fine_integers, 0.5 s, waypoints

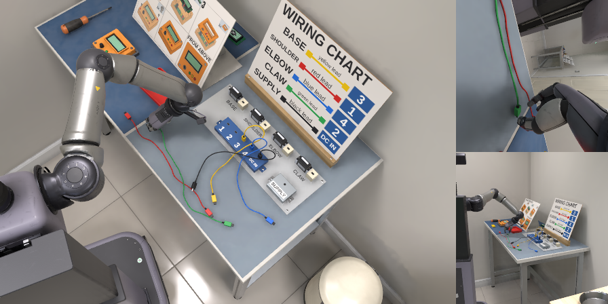R 308 -385 33, 45 15 -88, -32 95 0, 14, tips 13 21 105, 12 58 106, 5 36 62, -8 34 55. Base. Camera -395 -319 1286, 38 -18 -91, -38 -93 2
30830,-38506,3287,-4348,26183,1105,1373,1261,2090,10466,1246,5808,10551,537,3637,6231,-826,3432,5484,0,0,0

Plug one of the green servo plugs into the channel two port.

30836,-38508,1383,-4399,26209,1124,1387,1222,2026,10472,1230,5842,10545,531,3638,6206,-825,3435,5453,6,-6,0
